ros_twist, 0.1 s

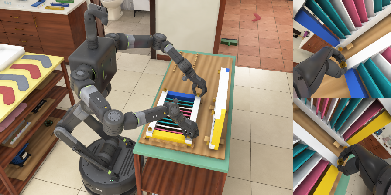R 610 -189 78, 0 0 -100, 99 13 0, 17, tips 14 31 124, 24 64 125, 6 63 125, -10 40 59, -21 40 54. L 610 192 77, 0 0 -100, -100 -1 0, 17, tips 16 -31 124, 24 -62 125, 6 -63 125, -10 -40 59, -21 -39 54. Base. Camera 703 -1222 1171, -24 74 -63, 96 28 -3

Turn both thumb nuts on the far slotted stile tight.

right_twist: {linear: {x: -0.001, y: 0.007, z: 0.003}, angular: {x: 0.04, y: -0.02, z: -1.47}}
right_gripper: {position: 0.002}
right_thumb: {thumb_x: 0.011, thumb_y: -0.009, thumb_z: 0.004}
right_index: {index_x: 0.000, index_y: 0.000, index_z: 0.000}
right_middle: {middle_x: 0.000, middle_y: 0.000, middle_z: 0.000}
right_ring: {ring_x: 0.000, ring_y: 0.000, ring_z: 0.000}
right_little: {little_x: 0.000, little_y: 0.000, little_z: 0.000}
left_twist: {linear: {x: 0.000, y: 0.000, z: 0.000}, angular: {x: -0.02, y: -0.02, z: -1.44}}
left_gripper: {position: 0.002}
left_thumb: {thumb_x: -0.001, thumb_y: 0.010, thumb_z: 0.010}
left_index: {index_x: -0.001, index_y: -0.014, index_z: 0.001}
left_middle: {middle_x: 0.000, middle_y: 0.000, middle_z: 0.000}
left_ring: {ring_x: 0.002, ring_y: -0.005, ring_z: -0.010}
left_little: {little_x: 0.000, little_y: 0.000, little_z: 0.000}
cmd_vel: {linear: {x: 0.000, y: 0.000}, angular: {z: 0.00}}
